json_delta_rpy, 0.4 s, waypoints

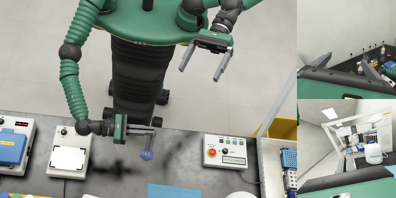R 576 115 266, -14 99 -1, 99 14 0, 6. L 510 222 625, 93 -29 -24, -37 -85 -37, 110. Camera 1141 83 1503, -50 0 -87, -16 98 9

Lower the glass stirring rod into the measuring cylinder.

{"right": {"position": {"x": 0.9, "y": -0.2, "z": -2.0}, "rotation": {"roll": -0.1, "pitch": 0.0, "yaw": 0.0}, "grip": 0.00}, "left": {"position": {"x": 0.2, "y": -0.2, "z": 0.1}, "rotation": {"roll": 0.1, "pitch": 0.0, "yaw": 0.0}}}
